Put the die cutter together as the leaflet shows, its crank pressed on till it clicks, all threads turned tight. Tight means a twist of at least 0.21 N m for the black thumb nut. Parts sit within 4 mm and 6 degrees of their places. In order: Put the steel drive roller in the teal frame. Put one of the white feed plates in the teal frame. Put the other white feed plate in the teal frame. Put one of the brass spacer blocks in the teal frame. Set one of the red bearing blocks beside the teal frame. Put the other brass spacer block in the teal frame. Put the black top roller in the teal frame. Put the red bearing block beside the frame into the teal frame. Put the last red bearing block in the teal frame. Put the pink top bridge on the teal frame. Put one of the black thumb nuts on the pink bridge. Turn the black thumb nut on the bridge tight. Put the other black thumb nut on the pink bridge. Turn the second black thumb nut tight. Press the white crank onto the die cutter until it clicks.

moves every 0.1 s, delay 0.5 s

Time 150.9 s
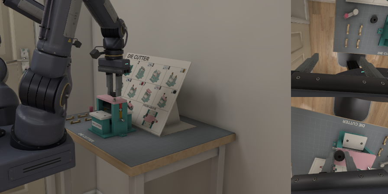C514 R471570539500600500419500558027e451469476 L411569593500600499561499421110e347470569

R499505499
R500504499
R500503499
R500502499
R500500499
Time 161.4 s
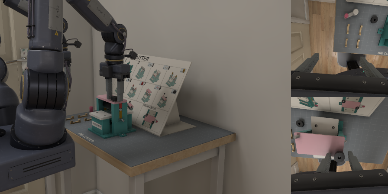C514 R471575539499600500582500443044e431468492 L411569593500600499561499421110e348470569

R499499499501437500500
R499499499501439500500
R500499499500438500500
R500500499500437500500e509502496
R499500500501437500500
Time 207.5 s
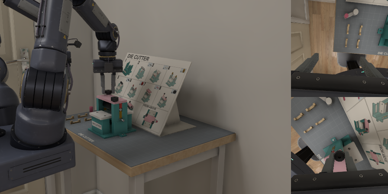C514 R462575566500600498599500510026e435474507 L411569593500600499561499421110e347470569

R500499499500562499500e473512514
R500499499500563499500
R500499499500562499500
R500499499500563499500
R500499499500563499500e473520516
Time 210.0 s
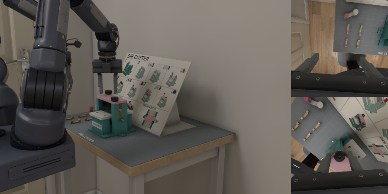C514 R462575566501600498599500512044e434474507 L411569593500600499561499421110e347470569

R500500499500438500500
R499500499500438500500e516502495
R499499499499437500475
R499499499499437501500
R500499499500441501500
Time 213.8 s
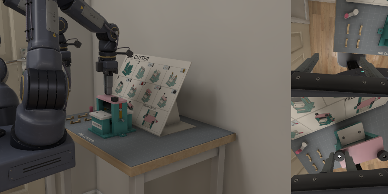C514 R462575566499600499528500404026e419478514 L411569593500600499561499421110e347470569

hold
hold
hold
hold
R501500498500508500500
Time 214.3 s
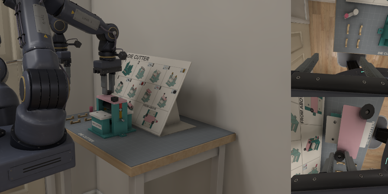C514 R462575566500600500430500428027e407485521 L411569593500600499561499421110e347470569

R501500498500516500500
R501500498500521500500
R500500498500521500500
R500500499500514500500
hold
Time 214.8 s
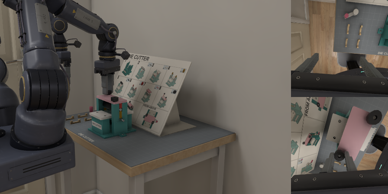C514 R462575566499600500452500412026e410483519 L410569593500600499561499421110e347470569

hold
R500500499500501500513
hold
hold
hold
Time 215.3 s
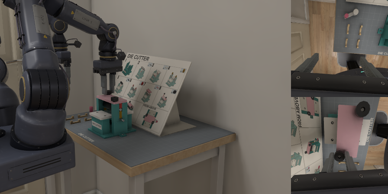C514 R462575566499600500430499429027e407485520 L411569593500600499561499421110e347470569

hold
R499499498
R499497498
R500491499
R500483500500499499500
R499472502500491499500e498494492
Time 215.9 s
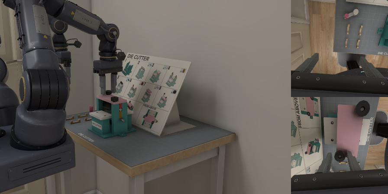C514 R462575566499600500429499429040e407485521 L411569593500600499561499421110e347471569

R497467506499480498495
R496473511498469497500
R495485514498462496500
R495495516498457496500
R495501516499457495500
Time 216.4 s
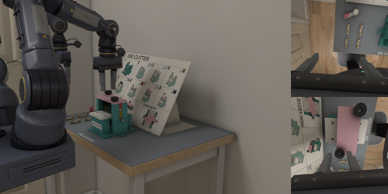C514 R462570566500600500431500428040e407484519 L411569593500600499561499421110e347470569

R495505517501457495500e505498498
R495508517501456495500
R495510517502456495500
R494511518503457496500
R493513518503457496500
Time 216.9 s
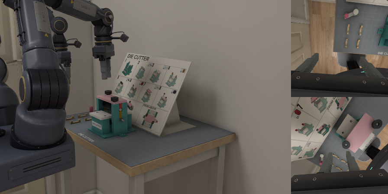C514 R460561573506600498486499401035e409481516 L411569593500600499561499421110e347470569

R493514518503457496500
R493514518504456497500e520497501
R492514518505456498500e525498503
R492516517505457499500e530500504
R491517517506457499500e535503506
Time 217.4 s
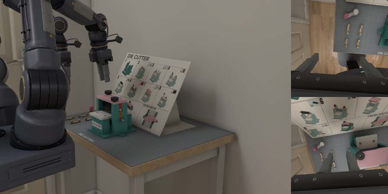C514 R457566583512599509560500420035e414479514 L411569593500600499561499421110e347470569

R491518517506456500500e538506509
R490519517505456501500e540511513
R491523516505458502500e540516517
R491526514505460502500e538521518
R493527510504468502500e532522518
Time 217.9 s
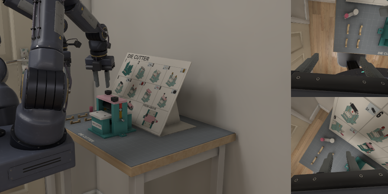C514 R454575593504597523599500485035e425478516 L410569593500600499561499421110e347470569

R495525506502478501500
R497519503501488501500
R498514501
R499507499
hold
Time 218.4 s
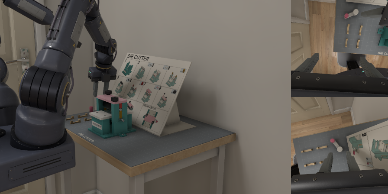C514 R449587602482595527583500556035e445485523 L411569593500600499561499421110e347470569

hold
hold
R501507499501501500500
R501516499501502500500
R500523498500502500500
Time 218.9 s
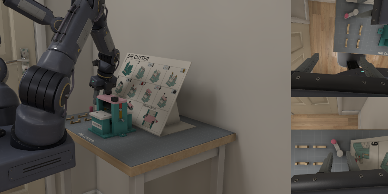C514 R448595604477594525573500568035e452491528 L411569593500600499561499421110e347470569

R500523499500502500500
R500519499
R500514499
R500507499
hold
hold
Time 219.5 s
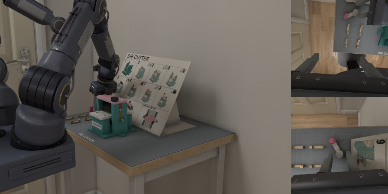C514 R448601604477594526575500566035e453494530 L411569593500600499561499421110e347470569

R499499499500500500465
hold
R500499499
hold
hold
hold
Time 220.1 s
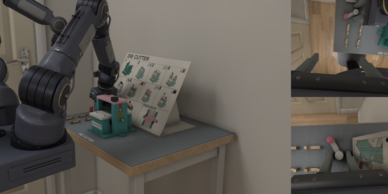C514 R448607604477594526575500566035e454497533 L411569593500600499561499421110e347470569

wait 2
R500491499
R500480499
R500464499
R500453499
R500442499
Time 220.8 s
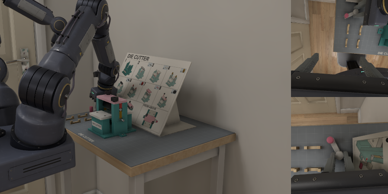C514 R448607604477594526575500566020e454497533 L411569593500600499561499421110e347470569

R500439497500501499500e487476477
R503438493498504499500e484477476
R507440486495509498500
R515448473491517497500
R521460461486525496500
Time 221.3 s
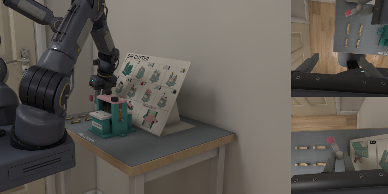C514 R448591604477594526575500566020e452491527 L411569593500600499561499421110e347470569

R526475451481531496500
R528487446478534496500
R529496443476535497500
R527499443476535499500e496500501
R525499444476535502500e501503505
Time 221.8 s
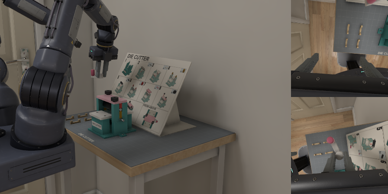C514 R452562596485597521586502551020e444479514 L410569593500600499561499421110e347470569

R525499442475535504500e508505508
R524498443474535506500
R523498444475535508500
R522498445476536510500
R520498448477535511500
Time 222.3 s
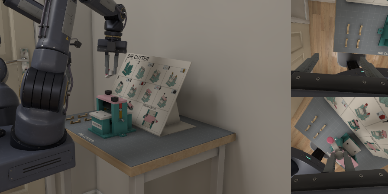C514 R466556569492599488599507491020e440475507 L411569593500600499561499421110e347470569

R517502453477537513500
R515508458477541515500e536521514
R512517467479543517500e540527515
R509524477481545518500e549527502
R505532487484546517500e556523481
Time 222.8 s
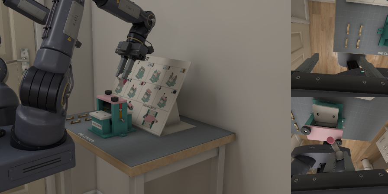C514 R478555540461584462573503432020e447477510 L411569593500600499561499421110e347470569

R503538495487546516500e555520468
R501543502490545515500e547522470
R501545507492545513500e538522474
R501544510494543510500e529520481
R501539510496538507500
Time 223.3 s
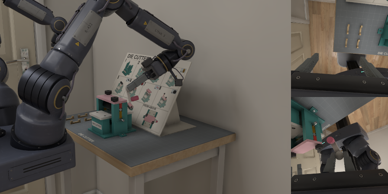C514 R484563524417553483508482402020e467488514 L411569593500600499561499421110e347470569

R497530513497529504500
R493521515498520502500
R490511515499511501500
R490505512500505500500
hold
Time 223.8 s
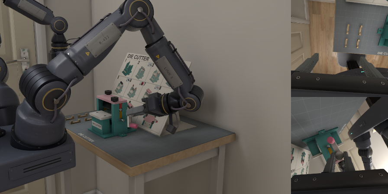C514 R485585526418532546444462427020e490499501 L411569592500600499561499421110e347470569

R497499502
hold
hold
hold
R499499501
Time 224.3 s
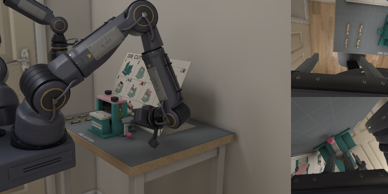C514 R482594533431531566428458444020e493503500 L411569592500600499561499421110e347470569

R498498503501500499500
R496498505
R495499505
R495499504
R496499504
R496499504
R495499506
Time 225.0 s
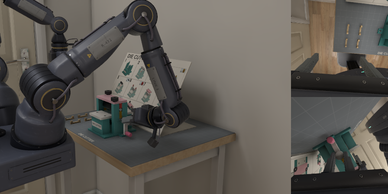C514 R481593534431531566428459444020e493502500 L411569592500600499561499421110e347470569

R494499507
R494499506501500500500
R496499504
hold
R498498501
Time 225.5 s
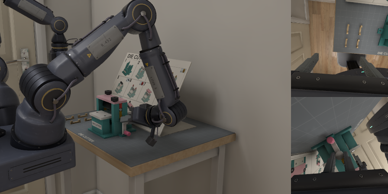C514 R480593536431532566428459444020e492502501 L411569592500600500561499421110e347470569

hold
hold
R497498502
R496498504
R494498506
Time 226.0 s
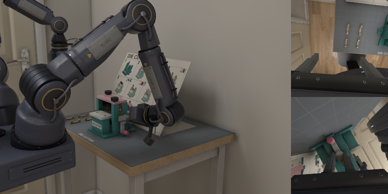C514 R478593538431531566428460444020e491502502 L411569592500600499561499421110e347470569

R493498508
R492498509
R491498511
R490498512
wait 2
R498498501501500500500
hold
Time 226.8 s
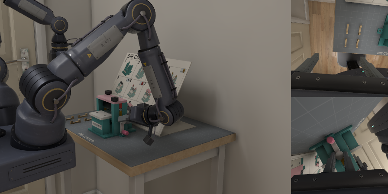C514 R478594538431532566428460444020e491501502 L411569592500600500561500421110e347470569

hold
hold
hold
hold
R500498500502500501500
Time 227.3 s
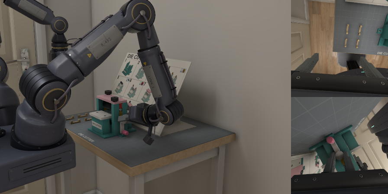C514 R478594538431532565428459444020e491501502 L411569592500600500561499421110e347470569

R502498497
hold
R502498497
hold
hold
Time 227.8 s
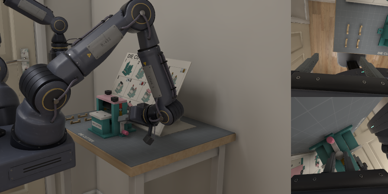C514 R478594538431532565428460444020e491501502 L411569592500600500561499421110e347470569

R499499499500500500500
hold
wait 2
R499499499
hold
hold
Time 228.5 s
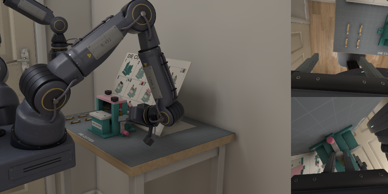C514 R478593538431531566428460444020e492502501 L411569593500600499561499421110e347470569

hold
R499499499500500500516
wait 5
R502499498
R508496492
R516492485
R521486480
R523480477500500500540
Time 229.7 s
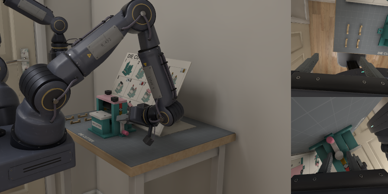C514 R478593538431531566428460444036e491502501 L411569592500600499561499421110e347470569

R520469480500500500540
R515460484500500500540
R511456488500500500540
R508460491501499500540e484480488
R505471495501499500540
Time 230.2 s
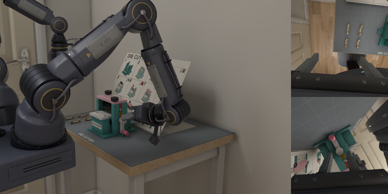C514 R484590533431531566428460444036e492501498 L411569592500600499561499421110e347470569

R502481497500500500539
R501490498
hold
hold
R499500500
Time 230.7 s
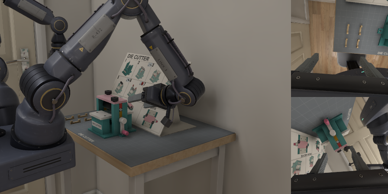C514 R492572525431531566428460444071e486490489 L411569592500600499561499421110e347470569

hold
hold
hold
hold
hold
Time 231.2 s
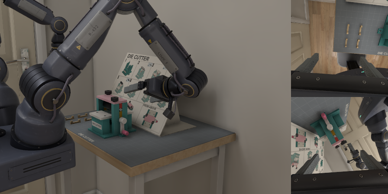C514 R493567524431531566428460444110e484488487 L411569592500600499561499421110e347470569

hold
hold
hold
hold
hold
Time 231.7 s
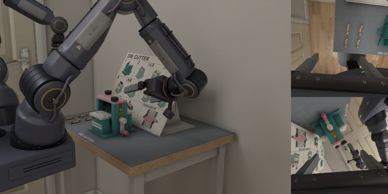C514 R493567524431531566428460444110e484488487 L411569592500600499561499421110e347470569

done
